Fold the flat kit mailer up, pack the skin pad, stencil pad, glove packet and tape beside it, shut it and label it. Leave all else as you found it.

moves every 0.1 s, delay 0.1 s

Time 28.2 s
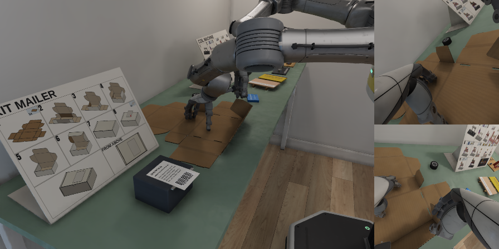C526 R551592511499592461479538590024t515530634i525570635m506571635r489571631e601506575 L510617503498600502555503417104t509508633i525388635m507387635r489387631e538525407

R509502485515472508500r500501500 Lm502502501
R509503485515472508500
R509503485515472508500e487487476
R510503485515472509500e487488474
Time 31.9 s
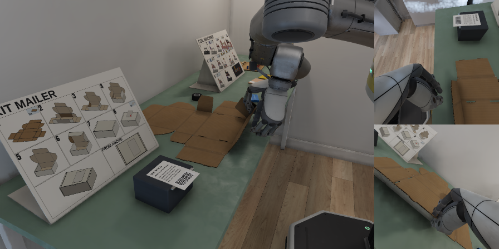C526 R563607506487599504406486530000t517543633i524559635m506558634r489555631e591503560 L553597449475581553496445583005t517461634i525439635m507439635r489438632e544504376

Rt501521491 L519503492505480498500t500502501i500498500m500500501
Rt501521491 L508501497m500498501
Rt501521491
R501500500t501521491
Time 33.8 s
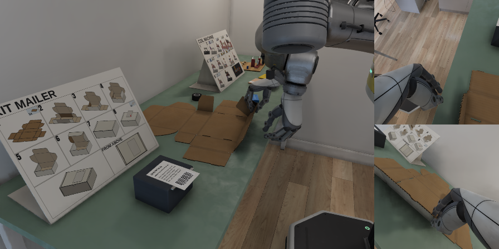C526 R565607510486599503403486521000t517543633i525559635m506558633r489554631e595501566 L561599446461578549470439573005t517460634i525439635m507439635r489438632e543508375

Rt499521491i497487495
Rt499519492i497489496m500497499
Rt499509497i499495498m500499499r500499500
Rt500499500i501500500m500500499r501500500
Ri501500500m500501500r500501500
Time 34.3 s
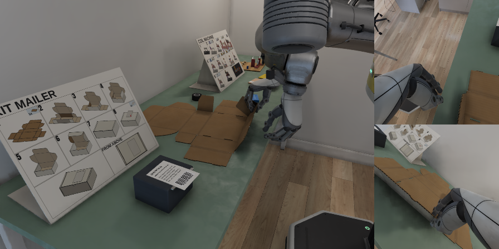C526 R565607511486599503403486521000t517543633i525559635m507558634r489554631e595501566 L561599446461578549470439573005t517460634i525439635m507439635r489438632e543508375

Ri500501500
R501500501t500500499m500502501r500502500
Rt500499499i500502499m500503500r500503500
Rt499495500i500507500m500506501r500507500
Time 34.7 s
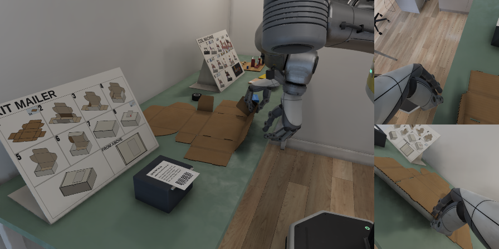C526 R565607511487599503403486521004t517540633i526561635m507559634r489556631e595501566 L561599446461578549470439573005t517460634i525439635m507439635r489438632e543508375

Rt498489501i500512500m500510501r500512500
Ri499509501m500509501r500509500
Rm500506501r500510500
hold
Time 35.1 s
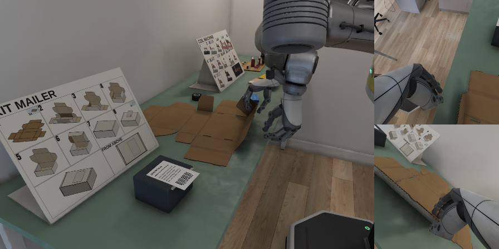C526 R565607511487599503403486521025t515530634i525572635m507570635r489567631e595501566 L561599446461578549470439573005t517460634i525439635m507439635r489438632e543508375

R501499499m500502500
R503489493500505500500m500501500
R505475484500512500500
R494469484500507498500t499497500i500504500m500504500r500504500
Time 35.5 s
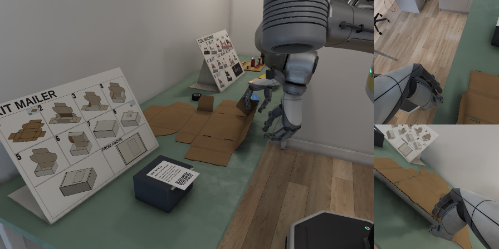C526 R565606510487599504404486523027t515529634i525572636m507572635r489573631e595500565 L561599446461578549470439573005t517460634i525439635m507439635r489438632e543508375

R475471493500492495500t500499500i500501500m500501500r500501500 L501500500
R454479505499479492500t499497500i500503500m500503500r500503500e525466516 L496508502
R442486514498473491500t500499500i499500500m500501500r500500501e523473515 L489518504500501501500
R446503514497476493500t499496500i500504500m500504500r500504500e509493507 L484526504500502501500
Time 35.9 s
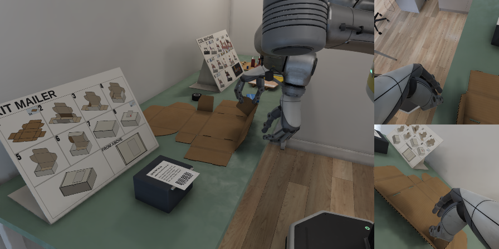C526 R557596507493600504402493517031t515527634i525574636m507574635r489575631e598489564 L561600446461578549470439573005t517460634i525439635m507439635r489438632e543508375

R461523510497483496500t499494500i500507500m500506500r500507500 L483528503500503501500
R481543505498491498500t499491500i500509500m500509500r500509500 L483527503501503502500
R494552502t498490500i500510500m500510500r500510500 L484526503
R500549501t498489500i500510500m500511500r500510500 L489519503500501501500
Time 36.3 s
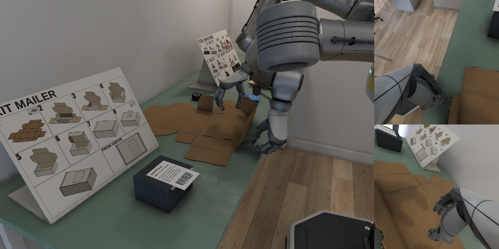C526 R540607511502600500400502491049t513519634i525583636m507583635r489584631e598492565 L552612448462577551474438574005t517460634i525439635m507439635r489438632e542516376

R502539500t498489500i500511500m500511500r500511500 L496508501
R502523500t498489500i500511500m500511500r500511500 Le499497502
R504514500t498489500i500513500m500512501r500511500
Rt498488499i501514499m500512500 Lm500497501
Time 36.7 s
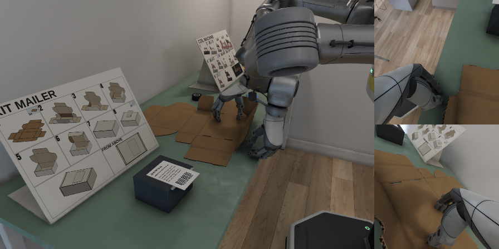C526 R540617511500600500400500491069t512510634i524593636m506596635r489598631e595505567 L551616448462577551475438574005t517460634i525439635m507440634r489438632e541518377

Rt498485499i501514499m500510500 Lm500497501
Rt498484498i500503499m500511500
R504513501t497483498i500498500m500512501 Lm500496502
Rt497482497i500497500m500513501
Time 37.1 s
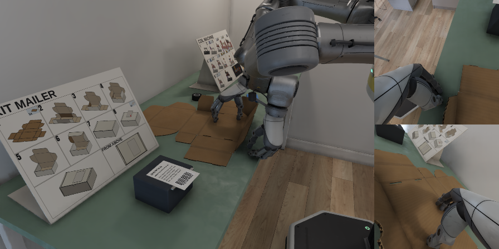C526 R539617510501600500400501491081t511505634i525606635m506598634r489603631e594504566 L550616448462577551475438574004t517460634i525439635m506441634r489438632e541518377

Rt498487498i500497501m501513502 Lm500495503
Rt500501500m501513502 L491499502500501500500
Rt501504501i499497501m501514502 L477498505500502500500m500495502
Rt501507501i499496500m500515502 L467495508498509499500
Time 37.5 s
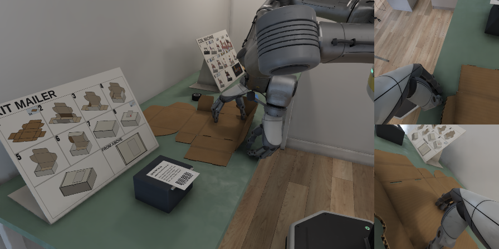C526 R540618510498600500400498492096t509491632i525605635m507600633r489604631e595506567 L548616448462577551475438575005t517460634i525439635m506439636r489438632e541518377

Rt501508501i499496500 L465490512496520498500
Rt501509501m500515502 L468486517494529498500m501500500
Rt501508501i500498501m500513502 L474485523493532498500m500502499
Rt501507501i500500501 L481488528494532498500m500503499
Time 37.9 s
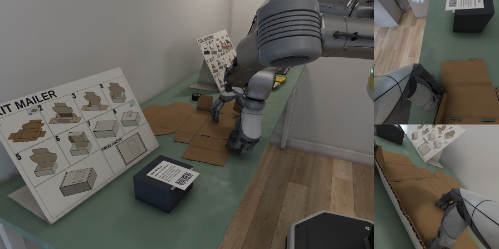C526 R540617510498600500400498492092t510496633i524602635m506605634r489604631e595506567 L536612454481582555498444583006t517459634i525439635m507436637r489438632e542514377

Rt501508501m501510502 L487490531495532497500
Ri501501500m501509502 L493494532495532497500
Rm501505501 L500497532495532497500t499503501e495500529
Rt501510501i500499500m500499500 L506500531496532497500t499504501e496501528
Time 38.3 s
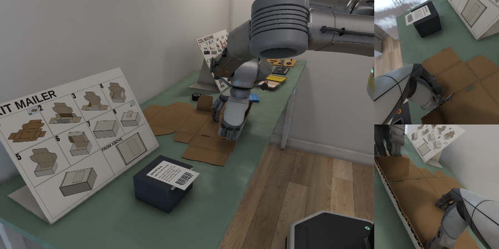C526 R540617511498600500400498492092t510496633i525602636m506606635r489604631e595506567 L532609466509586550533450580004t517458634i525439635m507438636r489438632e540512386

Rt501514501i499496500m500497500 L511503527497532497500e497504524
Rt501516502i499495501m500496501 L515507523498532496500e498506522
Rt501514502 L519508518498532496500e498509517
Rt500510501i500497500 L515507512499524497500e499507513
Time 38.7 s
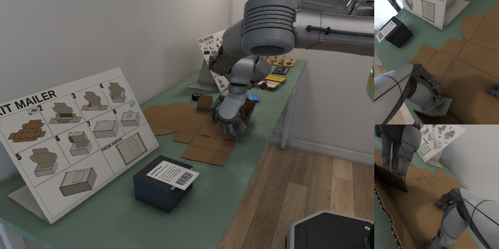C526 R539617510499600500400499492089t510497633i525601636m506604635r489604631e595506567 L538610476534587536563451560006t517461635i525439635m507438636r489438632e538513397

Rt500508501i500498500 L508503506500512498500e499505505
Rt500511501i500497500 Lt500499500
Rt500509501i500498500 L501500500500500500500
Rt500507501i500499500m501499501
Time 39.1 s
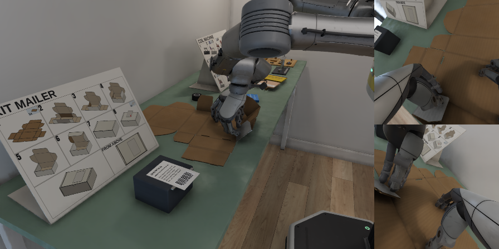C526 R539617510499600500400499492089t510497633i525601636m506604634r489604631e595506567 L541611478541586529571450549007t516462635i525439635m507438636r489438632e538515400

Rt500506501
Rt500505501i500500501
Lr500500499
Rt500504501i500501500 L498494497501494501500
Rt500507501i500499500m500498501 L494482491501485502500
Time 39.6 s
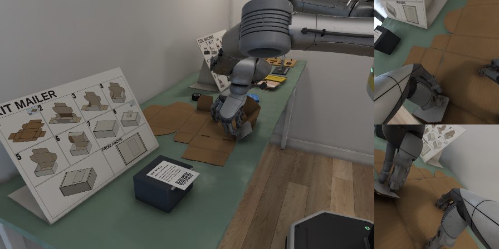C526 R539617510499600500400499492089t510498634i525601636m506604635r489604631e595506567 L541611478541587529571450549006t517461635i525439635m507438636r489438631e538515400

Rt500512501i500496500m500497501 L495471487501481503500t500499500
Rt501515501i500495500m500496501 L502466487501485502500r500500501
Rt501514501 L508464489501491501500
Rt501513501i500496501 L512463490500495500500
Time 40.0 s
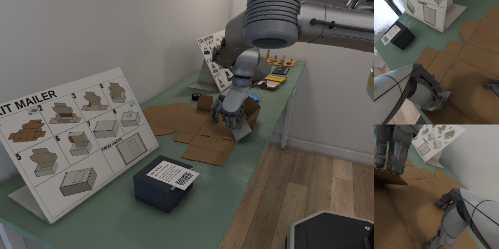C526 R539617510499600500400499492089t510498634i525601636m506604634r489604631e595506567 L540602474531587538561451563005t517460635i525439635m507438636r489438631e539508394

Rt500510501i500497501m501497501 L512471492
Rt500508501i500498500m501498501 L507485497
Rt500506501i500499500
Rt500506501 L499500501500500500500
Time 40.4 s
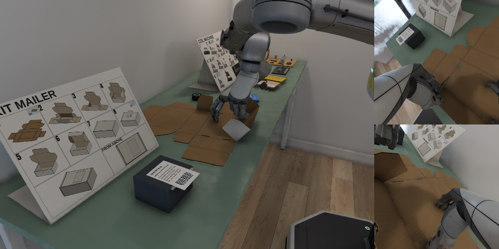C526 R540617510499600500400499492089t510498634i525601636m506605634r489604631e595506567 L544590471529587539558451565005t517460635i525438635m507438636r489438632e541501389

Rt500505500
Rm501499501
Rt500504500i500501500
hold
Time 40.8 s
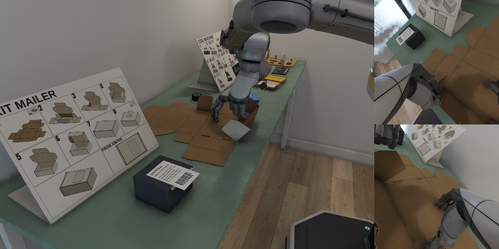C526 R539617510499600500400499492089t510498633i525601636m506604634r489604631e595506567 L544590471529587540558451565005t517460635i525438635m507438636r489438632e541501389

Rt500503501 L517502500498495500500e500496510
L543506499494487500500e499494526
L551516498493481500500e497502534
L539529498494478500500
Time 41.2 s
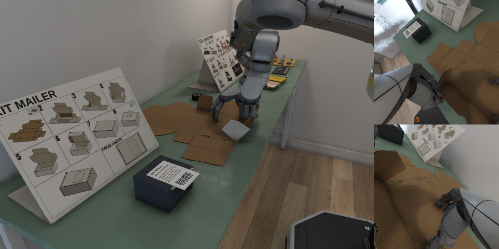C526 R539617510499600500400499492089t510498634i525601636m506604634r489604631e595506567 L555592470524589539550455574005t517460635i525438635m507438636r489438632e541499393

Rt500502500 L517533501497480500500
Rt500502500 L497528504499485499500
L483516507500491499500
L476505508
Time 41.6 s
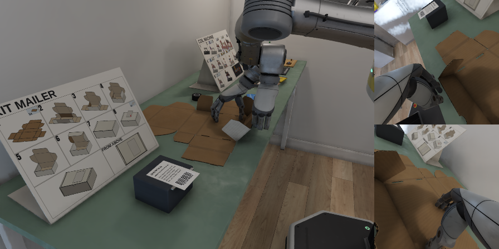C526 R539617510499600500400499492089t510498633i525601636m506604634r489604631e595506567 L560603471515590540531457585005t517460635i525438635m507438636r489438632e539506403

L475499509
L477498509
L484499506
L492499503
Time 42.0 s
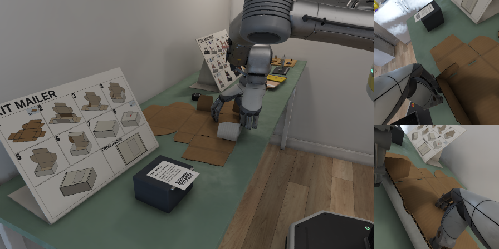C526 R539617510499600500400499492089t510498633i525601636m506604634r489604631e595506567 L550604475514590540528457586005t517460635i524439635m507438636r489438632e539508404

hold
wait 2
Li501499501
hold
L499501500i501500500
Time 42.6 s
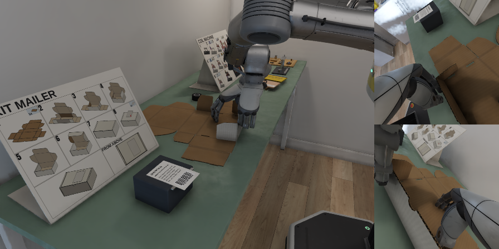C526 R539617510499600500400499492089t510498633i525601636m506604634r489604631e595506567 L549604475514590540528457586005t517460635i525438636m507438636r489438632e539508404

hold
hold
L501499499
L510491496
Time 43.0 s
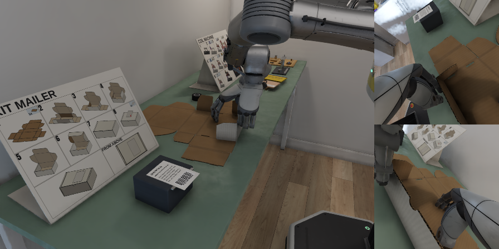C526 R539617510499600500400499492089t510498633i525601636m506604634r489604631e595506567 L548604475514590540528457586005t517460635i526439636m507438636r489438632e539509404

L517480493t500501500i499499500
L507466492500502500500t499504500i499496500m500496500r500496500e505476487
L488460491501505499500t499508500i499493500m500493500r500493500e506475476
L466470486504510497500t498510500i500491500m500490500r500490500e506487462
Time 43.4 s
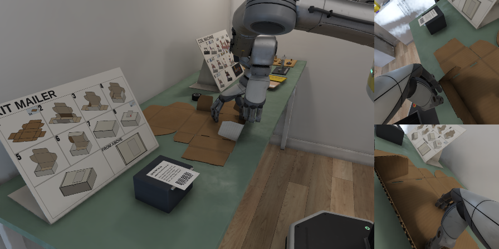C526 R539617511499600500400499492089t510498633i525601636m506604634r489604631e595506567 L552594472514590541530457585010t516462635i525436636m507436636r489436632e540503401

L450487479507515495500
L443498475508517495500
L442500474508517496500
L445505471507516496500
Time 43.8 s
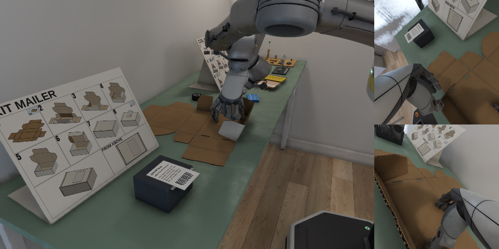C526 R539617510499600500400499492089t510497633i525601636m506604634r489604631e595506567 L533588464529585544543447573027t515471635i525428636m507428636r489427632e542502384

L451511467506514496500
L460521461505510496500
L469529457503505496500e505521476
L474534455501502496500e504522481
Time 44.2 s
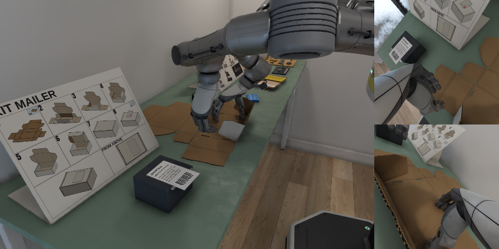C526 R539617510499600500400499492089t510498633i525601636m506604634r489604631e595506567 L515594450542579544551439560027t515471635i525428636m507428636r489427632e544510371

L478535458501501496500e504521484
L485538471503501495500
L492537485504501495500
L497525496503500498500
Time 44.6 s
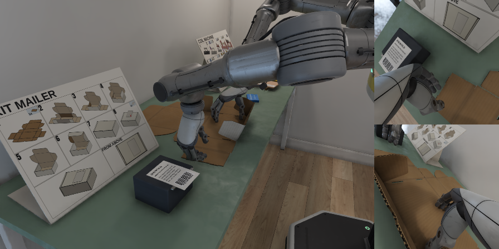C526 R539617510499600500400499492089t510498633i525601636m506604634r489604631e595506567 L507608435549574546548433557027t515471635i525428636m507428636r489427632e546519364

hold
hold
L501499501500500500500
hold
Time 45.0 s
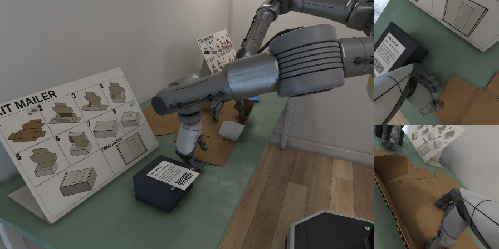C526 R539617510499600500400499492089t510497633i525601636m506604634r489604631e595506567 L507612434549573547547432556027t515471635i525428636m507428636r489427632e546523363

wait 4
L501500502
hold
hold
hold
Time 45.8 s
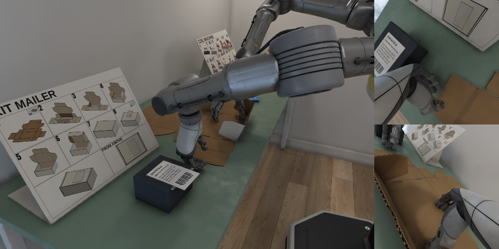C526 R539617510499600500400499492089t510497633i525601636m506604634r489604631e595506567 L507612435550573548547431556027t515471635i525428636m507428636r489427632e546523363

L500505502
L501509504
L503508507
L504503509
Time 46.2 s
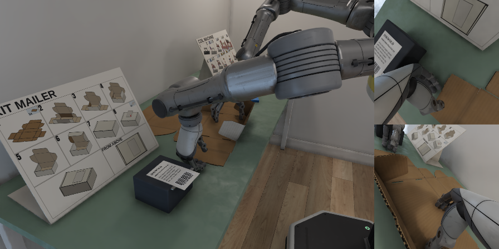C526 R539617510499600500400499492089t510497633i525601636m506604634r489604631e595506567 L507614436550573547547431556026t515471635i525428636m506430635r489427632e546525364

L504502508
L503501505500500500500m500496501
L502499504
L502496503m500496501
